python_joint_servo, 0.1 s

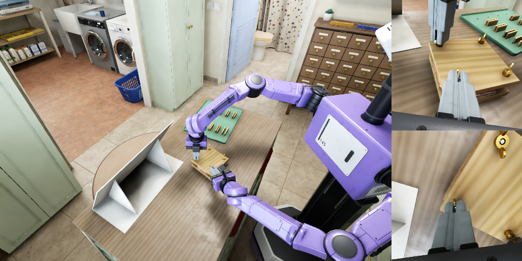R joints 102 28 63 62 -43 -91 -20, 635 -223 77, 0 0 -100, -97 24 0, 3. L joints 72 21 89 76 127 27 -72, 577 -128 75, 19 -91 -37, -98 -20 0, 2. Torso joints 777. Base. Camera 771 449 868, -14 -73 -67, -98 20 -1
right.servo_j([1.773, 0.486, 1.104, 1.079, -0.757, -1.594, -0.347])
right.gripper.move(0.003)
left.servo_j([1.252, 0.360, 1.556, 1.331, 2.222, 0.463, -1.256])
left.gripper.move(0.002)
torso.move(0.777)
base.move(0.000, 0.000, 0.000)

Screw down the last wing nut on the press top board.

right.servo_j([1.774, 0.484, 1.100, 1.076, -0.758, -1.589, -0.332])
right.gripper.move(0.000)
left.servo_j([1.252, 0.360, 1.556, 1.332, 2.223, 0.468, -1.259])
left.gripper.move(0.000)
